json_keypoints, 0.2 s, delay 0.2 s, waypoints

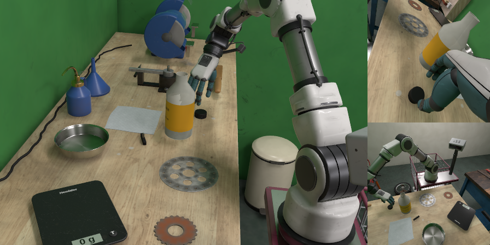R 567 -580 72, 1 -2 -100, 47 88 -1, 54, tips 15 14 124, 21 83 125, 4 84 125, -12 86 122. Camera 541 660 666, 6 -87 -49, -99 -10 6
{"arm": {"points": [565.3, -577.8, 191.8, 549.6, -613.2, 72.3, 584.3, -547.3, 71.4], "thumb": [14.9, 14.0, 124.2], "index": [20.9, 82.6, 125.4], "middle": [4.1, 84.3, 124.9], "ring": [-12.4, 86.4, 121.7]}}

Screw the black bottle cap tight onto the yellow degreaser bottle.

{"arm": {"points": [567.7, -580.2, 182.8, 548.4, -616.2, 62.7, 587.5, -543.6, 63.0], "thumb": [15.0, 8.2, 124.4], "index": [20.9, 85.6, 125.5], "middle": [4.1, 86.0, 125.3], "ring": [-12.4, 86.6, 121.7]}}
